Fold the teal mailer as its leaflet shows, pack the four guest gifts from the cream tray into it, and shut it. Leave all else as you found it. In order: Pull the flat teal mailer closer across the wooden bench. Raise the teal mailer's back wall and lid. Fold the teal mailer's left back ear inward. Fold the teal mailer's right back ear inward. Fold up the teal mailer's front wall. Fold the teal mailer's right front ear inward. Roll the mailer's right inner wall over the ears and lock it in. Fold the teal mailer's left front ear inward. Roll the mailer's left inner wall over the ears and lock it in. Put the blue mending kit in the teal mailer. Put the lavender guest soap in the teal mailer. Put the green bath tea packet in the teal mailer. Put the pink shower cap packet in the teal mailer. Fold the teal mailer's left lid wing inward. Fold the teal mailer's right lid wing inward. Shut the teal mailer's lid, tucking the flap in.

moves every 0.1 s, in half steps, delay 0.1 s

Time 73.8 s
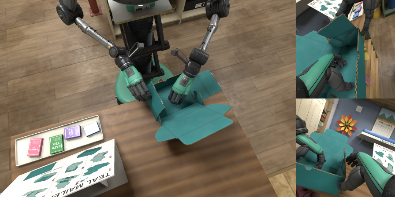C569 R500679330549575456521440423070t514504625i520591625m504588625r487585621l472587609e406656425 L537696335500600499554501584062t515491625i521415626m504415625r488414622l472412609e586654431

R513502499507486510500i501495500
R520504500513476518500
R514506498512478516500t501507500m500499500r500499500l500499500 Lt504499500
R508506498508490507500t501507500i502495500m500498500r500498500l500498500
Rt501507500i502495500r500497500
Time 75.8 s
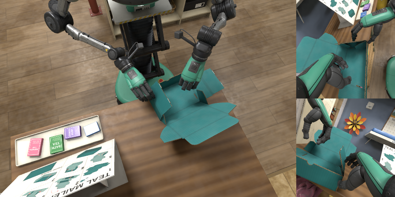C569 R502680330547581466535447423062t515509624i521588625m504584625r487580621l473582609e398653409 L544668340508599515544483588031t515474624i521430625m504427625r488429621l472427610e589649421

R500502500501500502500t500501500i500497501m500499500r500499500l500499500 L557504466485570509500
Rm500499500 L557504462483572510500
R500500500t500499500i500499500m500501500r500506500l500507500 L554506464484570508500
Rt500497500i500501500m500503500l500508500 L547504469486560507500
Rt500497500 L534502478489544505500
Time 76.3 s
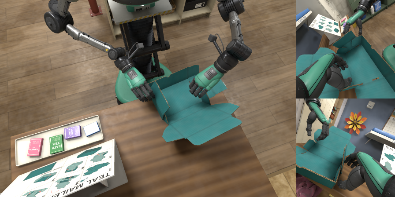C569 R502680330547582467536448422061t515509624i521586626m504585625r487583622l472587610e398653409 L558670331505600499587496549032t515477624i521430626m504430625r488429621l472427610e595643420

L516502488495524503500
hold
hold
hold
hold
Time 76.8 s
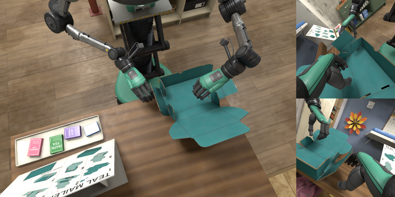C569 R502680330547582467536448422065t515507624i521587626m504587625r487587622l473587610e398653409 L561670329502600495593500536032t515477624i521430626m504430625r488429621l472427610e595641417

hold
L501498502
L500498504
hold
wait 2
R484508503514516493500t500495500i500505500m500505500r500505500l499507498 L517500499500504500500
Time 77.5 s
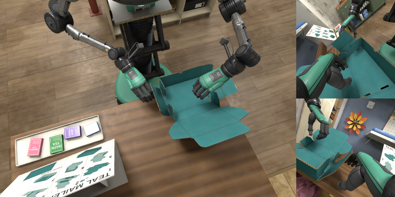C569 R502680330547582467536448422065t515507624i521587626m504587625r487587622l473587610e398653409 L561670330503600495593499536032t515477624i521430626m504430625r488429621l472427610e595641417

R468516506529530486500t500489500i500511500m500511500r500511500l499510496 L533502500500508500500
R453524509542544480500t500485499i500512500m500515500r500514500l499514494 L549502501500510500500
R447526509545550479500t500488499m500512500e520506557 L553502504500512500500
R443526511549552477500i500506500r500507500l499508496e524506555 L556502502500512500500
R445526510549550477500i500504499e525504548 L554502501500512500500
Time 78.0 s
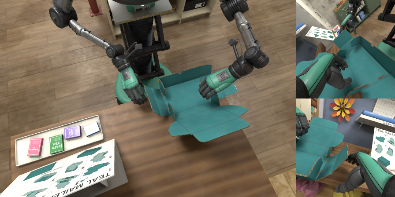C569 R494684332549584475508467406092t515493624i521599626m504601626r487601622l473598606e401654419 L569670330502600495595500530032t515477624i521430626m504430625r488429621l472427610e597639417

R451524508543546480500e525506539 L548502499500512500500
R460520508534538484500e522504527 L538500502499510498500
R476514505521522492500e514504516 L523502502
hold
hold
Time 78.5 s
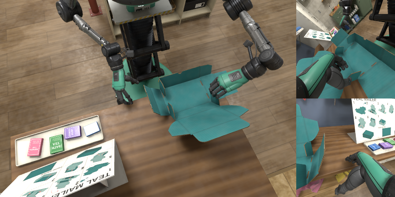C569 R484690334555582485471501404096t515490624i521599626m504603626r487604622l473599605e405655428 L580670330502600494598499521032t515477624i521430626m504430625r488429621l472427610e599637416

R500500500500500500500
hold
L500510500t500496500i500506500m500505500r500504500l500504500
L500530500500502500500
L500546500t500496500i500506500m500505500r500504500l500505500
L499548498500502500500t500496500i500506500m500505500r500504500l500505500
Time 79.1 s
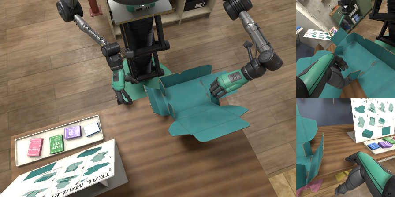C569 R483690334555582485471502404096t515490624i521599626m504603626r487604622l473599605e406655428 L580673330502600494598499521025t515474624i521434626m504433625r488431621l472430610e599637416

L502540499500502500500t500496500i500506500m500505500r500504500l500506500
L500528500t500496500i500506500m500505500r500504500l500506500
L500516500t500496500i500507500m500505500r500504500l500506500
Lt500496500i500506500m500505500r500504500l500506500
Lt500496500i500507499m500505500r500504500l500506500
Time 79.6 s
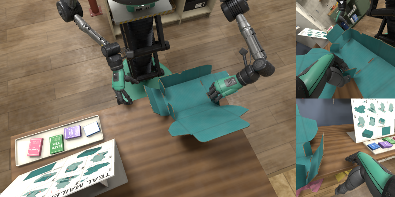C569 R483690334555582485471502404096t515490624i521599626m504603626r487604622l473599605e406655428 L580682330502600495598499520012t515469624i521442626m504441625r488437621l472438610e597639416

Lt500496500m500505500r500504500l500506500
Lt500496500m500505500r500504500l501505500
Lt500498500i500501500m500505500r500504500
Lt501488496i500507497m500502498r500509500l500505499
Lt502476489i499514494m500504496r500509500
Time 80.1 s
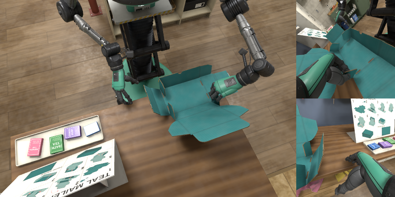C569 R483690334555582485471502404096t515490624i521599626m504603626r487604622l473599605e406655428 L580682330502600494598499520001t515464625i521448626m504448626r488443621l473446610e597639416

Lt504466482i498519490m500507494
Lt504469484m500507496
Li498521489m501508496r501505497l501501500
Li497521490r501506497
hold
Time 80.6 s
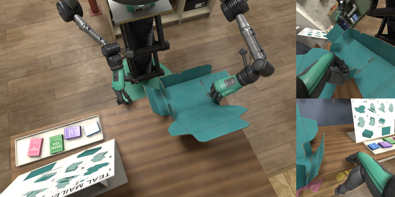C569 R483690334555582485471502404096t515490624i521599626m504603626r487604622l473599605e406655428 L580682330502600494598499520000t516461623i522448625m504449624r487450622l472450609e597639416

Lr501504498
L499500503
L495504509500496500500
L492508515500492500500t503470484i498522489m499506497
L488510521500490500500
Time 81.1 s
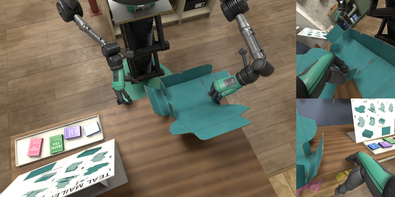C569 R483690334555582485471502404096t515490624i521599626m504603626r487604622l473599605e406655428 L580682331502600495598499520000t517461623i521448626m505450624r488452621l473451609e597639417

L485514525501488502500
L486520527501486502500
L487524524501484502500t503470485i499523488m501505498r500502499
L487522519503486501500
L484518514503488501500
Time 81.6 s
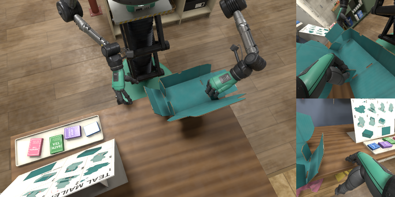C569 R483690334555582485471502404096t515490624i521599626m504603626r487604622l473599605e406655428 L577685336502600494595500531000t516460623i520448626m504450623r488453620l473451609e598642425

L475514507
L464510504
L454506497501498502500t501471485i498525487
L448506493
L446506494
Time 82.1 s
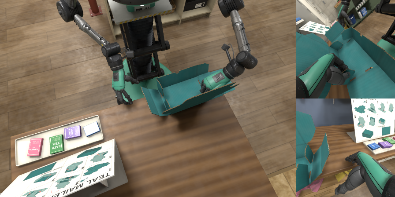C569 R483690334555582485471502404096t515490624i521599626m504603626r487604622l473599605e406655428 L570687337502600494593500537000t517460623i520447626m504451623r488454620l473451609e597645428

L448506493t500471485m500502499l498500501
L446506494
L448506493
L452506496503502501500
L463504496
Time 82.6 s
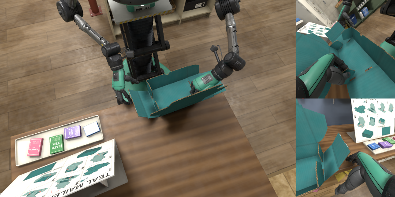C569 R483690334555582485471502404096t515490624i521599626m504603626r487604622l473599605e406655428 L558687335502600494593501537000t518460623i521447626m504450624r488454620l473451610e593647426

L475504499
Lt498472485m500503499r501502500l500500499
hold
hold
L496506500502504499500
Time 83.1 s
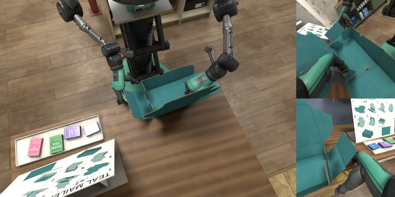C569 R483690334555582485471502404096t515490624i521599626m504603626r487604622l473599605e406655428 L553687334502600494593500537000t517460623i521447626m504450624r489454620l474452609e592648424

L494506501502508499500
L492508502503510501500
L492508502503508501500t498472486i497526486m500501500r500502499
L494512501503506501500
L495516503
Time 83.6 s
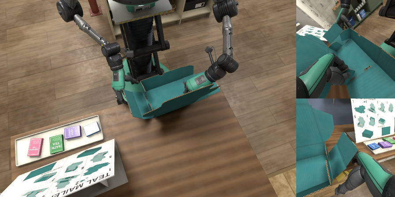C569 R483690334555582485471502404096t515490624i521599626m504603626r487604622l473599605e406655428 L552688334502600494595500532000t517460623i521447626m504451624r489455620l474452609e591648423

L496522502
L496528502
L498528501t497472486l497499501
L498526501504502500500t502470484i498521490m501506496l497499501
hold
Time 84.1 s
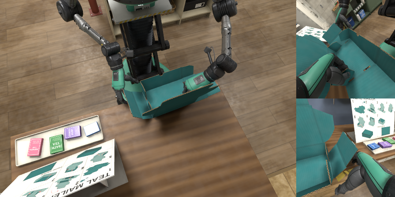C569 R483690334555582485471502404096t515490624i521599626m504603626r487604622l473599605e406655428 L551689335502600492595501531000t517460623i521447626m504451624r489456619l476451609e591648423

hold
hold
R513498499498498501500
R526496499495494503500
R534496502493492503500
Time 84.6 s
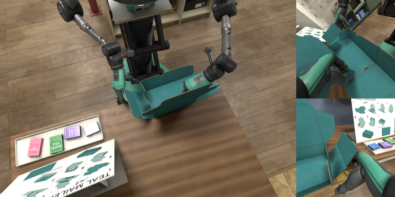C569 R485689335555582484472501404096t515490624i521599626m504603626r487604622l473599605e406655428 L551689335502600491595501531000t519460623i522447626m505452623r489456619l477452609e591648424

R531496501490492507500t500502501i500502499m500498500r500498500l499502499
R525496501488490508500t500506502i500503499m500499500r500497500
R521492501487490506500t500511502i500501500m500498500
R513492500487490506500t500515502i500499500m500498500r500496500l500499500
R513490500486490509500t501520501i500495501m500496500
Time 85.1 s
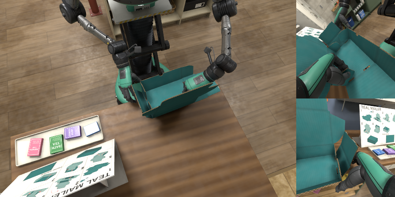C569 R491688336552583480480490403087t515498626i520599626m504602625r487601622l472599605e409657428 L551689335502600491595501531000t519460623i522447626m505452623r489456619l477452609e591648424

R511492499486488509500t501530499i500486502m500492500
R511492499488486508500t502528497i500486502m500491500r500498500l499501500
R511494499491484509500t501516497i500490500m500492500r500497500l499501500
R513494499491484509500t501511495i501484497m500484499r500491500l499496502
R511494499490486507500t500500498i501489497m500488499r500487500l500490503
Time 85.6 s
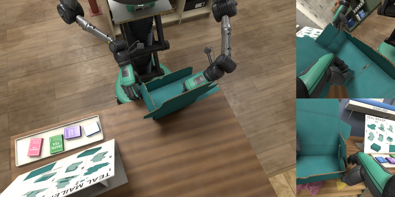C569 R493686336548585477492479403045t515529624i520586628m504591625r487597622l472596606e407656426 L551689335502600492595501531000t519460623i522447626m505452623r489456619l477452609e591648424

R509494500491488504500t500496500i502493498m500492500r500484500l500485502
R509496500t500497501i502495499m500495500r500484500l500484501
Rt500497501r500488500
Rt500497501i502497500
Rr500497500l500497500
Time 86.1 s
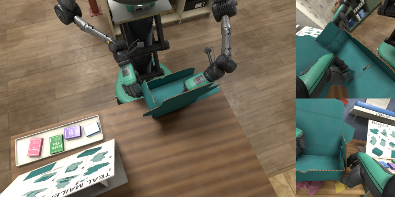C569 R493685336547585476498474404038t515525624i519579625m504578625r487575622l472576609e405655425 L552689335502600492595501531000t519460623i522447626m505452623r489456619l478452609e591648424

Rr500498500
Rt500499500
Rm500499500
Rt500499500i501499500m500500501r500501500l500501500
R508500498500496500500t500490501i502506501m500508501r500510501l500508500
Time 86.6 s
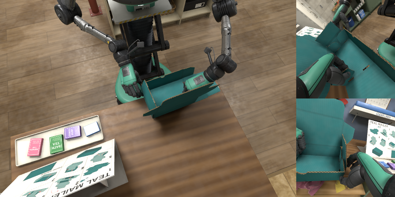C569 R494685336547585476498473404041t515522624i519579625m504577625r487572622l472574609e405655425 L552689335502600492595501531000t519460623i522447626m505452623r489456619l478452609e591648424

R509500496t500479501i502516501m500518501r500517501l500517499
Rt500475500i502516500m500520500r500522500l500523496
R509498496500498500500t500481499i502516499m500515499r500517499
Ri503511498m500507499r500511499
R505498497498496501500
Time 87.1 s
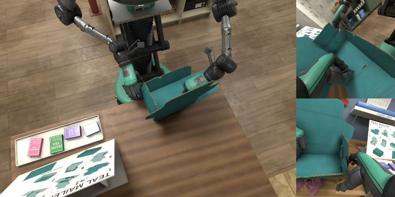C569 R494685336546585476499473404087t515496625i517598625m504598626r487596622l472598606e405655424 L552689335502600492595501531000t519460623i522447626m505452623r489457619l476452609e591648424

R505500496i504504499
Ri505501500
R505498496500496500500i505500501r500501500
R505498496498496501500i505498501
Ri506497501
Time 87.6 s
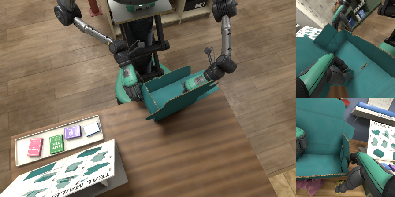C569 R494685335546585476501473404092t515494624i518604624m504599625r487599622l472599605e404655423 L552689335502600492595501531000t519460623i522447626m505452623r489457619l476452609e591648423

R506500495i506496501
R507498497497496499500i506496501
R507498497i507496502
Ri507496502 L498518501
R507498497500496500500i507495502
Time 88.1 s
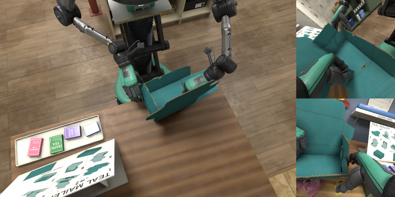C569 R494685335546585475502471404091t515494624i519601625m504599625r487600622l472599605e404655422 L552689335502600492595501531000t519460623i522447626m505452623r489457619l476452609e591648423

R510498498i507495501
hold
hold
Ri507496501
Ri508496501
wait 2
R505502497500500496500
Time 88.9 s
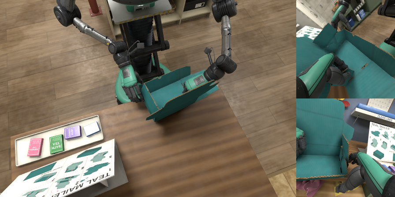C569 R494685334546585475501471404090t515494624i521599625m504599625r487600622l472599605e404656422 L552689335502600492595501531000t519460623i522447626m505452623r489457619l476452609e591648423

R500504496500506491500i507496501e500498509
R495504494499510489500
R492504493498510490500
R493502494490508494500i504498500
R496498495484504499500i502499500
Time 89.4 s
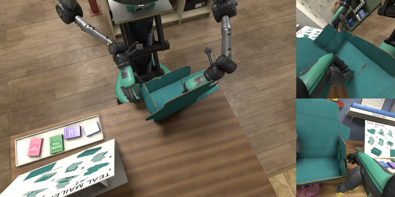C569 R493685333550581470492470405088t515494624i527596626m504599625r487600622l472599605e406655426 L552690335502600493595501531000t519460623i522447626m505452623r489457619l476451609e591648423

R498492496477502502500i501500500
R500488496472500502500i499501500
R501488497472500502500i495503499
R501490497477498502500i494503499
R499494498486498502500i495502499
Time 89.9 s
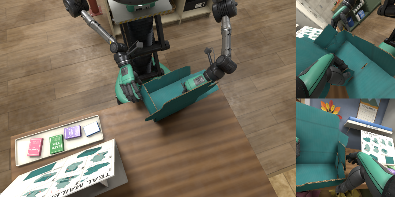C569 R493682332549574454492451413089t515494624i525597626m504599625r487600622l472599605e412655436 L552690335502600493595501531000t519460623i522447626m505452623r489457619l476451609e591648423

Ri497501500
R501500497 Lm500504498l498501500
R501500497
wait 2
R502500499498496501500
R504502498495490504500
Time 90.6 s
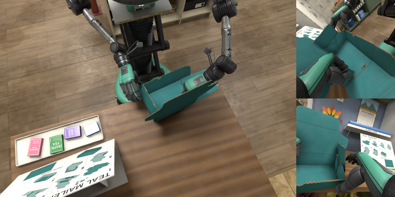C569 R492682332549572451493447416090t515494624i521599625m504599625r487600622l472599605e415655440 L551690334502600493595501531000t519460623i522447626m504452623r489457619l476451609e591648423

R505502497492486506500
R505500497491484509500
R506500499491484509500
R506500499493484508500
R506502499494486505500
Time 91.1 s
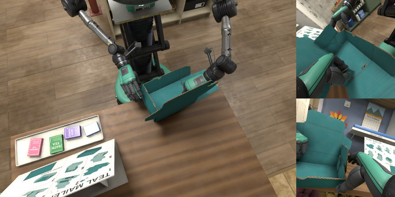C569 R494682332551571452505442419090t515494624i521599625m504599625r487600622l472599605e409654436 L551690334502600493595501531000t519460623i522447626m504452623r489457619l476451609e591648423

R507500501495488504500
R507500501498490505500
R507500501498490505500i502500500
R507500501500490504500
R507500501500490504500i503499500
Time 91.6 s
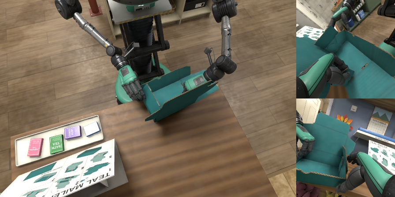C569 R494682332552572454515439422090t515494624i519600625m504599625r487600622l472599605e404653431 L551690334502600493595500531000t519460623i522447626m504452623r489457619l476452609e591648423

R507500501500492504500
R505502502501492506500i504498501
R505502502501492506500
R507502501500492504500i504497501
Ll499500500
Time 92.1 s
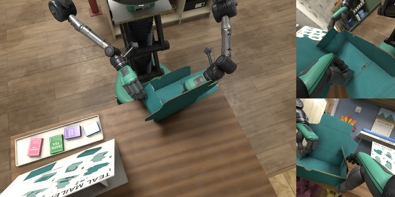C569 R495682333552574457523440424091t515494624i520601625m504599625r487600622l472599605e399651425 L551690334502600493595500531000t519460623i522447626m504452623r489457619l476452609e591648423

Ri503496501
hold
Ri502496501
hold
Rt500501500i500497501r500498500l500499501
R504502498503498501500t500507501i499496501m500498500
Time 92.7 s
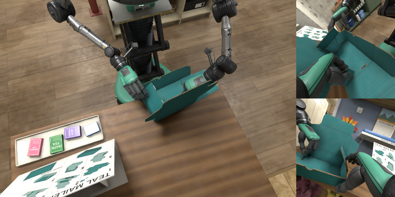C569 R496682333552574458524440424090t515494624i522600625m504599625r487600622l472599605e398651423 L552690334502600493595501531000t519460623i522447626m504452623r489457619l476452609e591648423

R504500498504498503500t501514502i499492501m500496500r500497500l500498501
R505500496t501524502i500486502m500493500
R505500496502498504500t501522500i500486501m500493500r500496500l500498501
R505502496t501524498i501483501m500493500r500495500l500497501
R505502497504498503500t501521497i501482501m500494500
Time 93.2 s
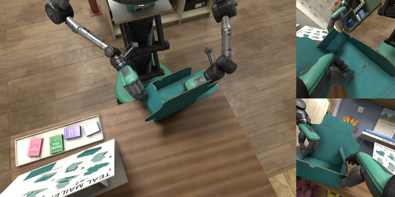C569 R496681332551575459526441424063t516516626i520595626m504592625r487595622l473596607e397651421 L552690334502600493595501531000t519460623i522447626m504452623r489457619l476452609e591648423

Rt500511498i501486501m500497500
R504502498i501485501m500496500r500499500l500499501
R504504498501498502500t500493500i501491500m500499500l500498501
R505504496t499486500i501493499m500497500r500495500l500495502
R505504497t499478500i501499499m500503500r500498500l500499501
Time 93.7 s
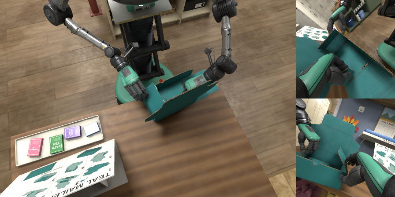C569 R497681332551576459527441424049t516524625i520590626m504586625r487592622l473592608e396651418 L552690334501600493595501531000t519460623i522447626m504452623r489457619l476452609e591648423

R505504497t499484499i501495499m500499500r500495500l500497501
R505502497503498501500t500486499i502497500m500502500r500499500l499500500
Rt500497499i502495500m500499500r500498500l499500500
R505502497t500501500
Rt500502501
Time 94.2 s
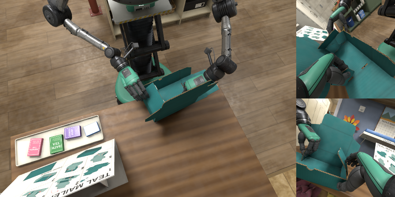C569 R497680331551576460527442424069t515504624i520589625m504587625r487587622l473588610e395650416 L552690334502600493595501531000t519460623i522447626m504452623r489457619l476452609e591648423

Rt500507501i501495501m500499500r500494500l500496500 Lm500505497l500500499
Rt500510501i501495501m500498500l500496500
Rl500497499
R504504498
hold
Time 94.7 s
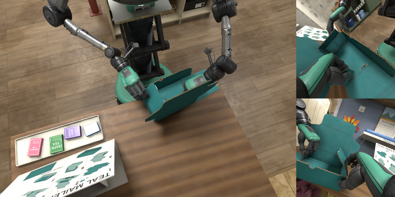C569 R497680331551576460527441424061t515510625i520588625m504585625r487582622l473582611e396651416 L552690334501600493595501531000t519460623i522447626m504452623r489457619l477452608e591648423

hold
hold
R505504497
Lt500470485l498500501
R505504497498498501500
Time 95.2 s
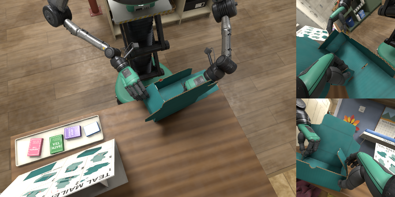C569 R497680331551576460527441424060t515511625i520587625m504585625r487581622l473584609e396651416 L552690334501600493595501531000t519460623i522447626m504452623r489457619l476452608e591648423

R506504495
hold
R506504495498500501500
hold
R507504497
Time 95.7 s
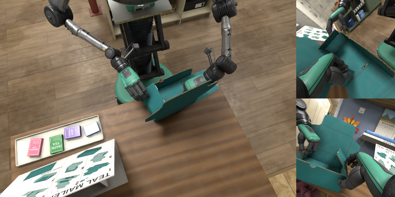C569 R497680330552575458527439425059t515511625i520585625m504585625r487581622l473584609e397651417 L551690334502600493595501531000t519460623i522447626m504452623r489457619l476452609e591648423

R506504495501496502500
R506506495504496503500
R507506497506496504500
R507506497508496507500
R509506496511494508500
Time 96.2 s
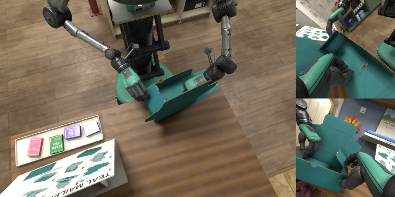C569 R498680330551576460529441425058t514512625i520585625m504585625r487581622l473584609e396651414 L552690334502600493595501531000t519460623i522447626m504452623r489457619l476452609e591648423

R509508496511494510500e475480437
R506508495511494510500e479480441
R505508496511494508500e483482450 Lt499470484l500500499
R505508497510496506500e490488465
R505508497509496505500t501505499i501495500m500497500r500497500l500497500e494492474
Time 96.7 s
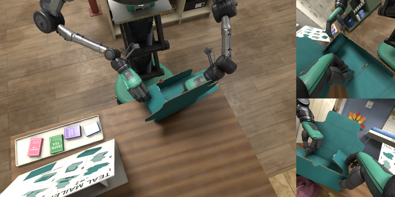C569 R499681330548582468536448422058t514512625i520585625m504585625r487581622l473584609e391647402 L552690334502600493595501531000t519460623i522447626m504452623r489457619l476452608e591648423

R504508498506498504500e499496483
Rr500497500l500497500e500498491
Rt501505500i500494500m500495501r500497500l500497500
Ll499499501
Rt500505500m500495500
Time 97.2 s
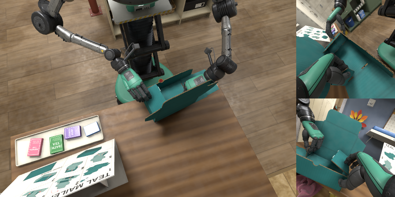C569 R499681330547583470538450422055t515514624i521583626m504584625r487578622l473580609e390646399 L552689334501600493595501531000t519460623i522447626m504452623r489457619l476452608e591648423

Rt500505500i500495500m500495500r500498500l500498500
Ri500495500
Rm500495500
Rt501505499i500494499m500494500
Rr500499500l500499500
